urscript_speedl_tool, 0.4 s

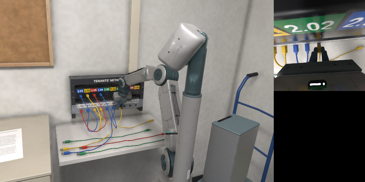R -86 529 1329, -15 91 39, 93 0 37, 13. Base. Camera 660, 2 30 96, 100 -5 0

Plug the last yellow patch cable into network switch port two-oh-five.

speedl(in_tool([0.019, 0.000, 0.010, 0.00, 0.03, 0.00]), a=5)
rq_move(255)
set_base([0.000, 0.000, 0.002])
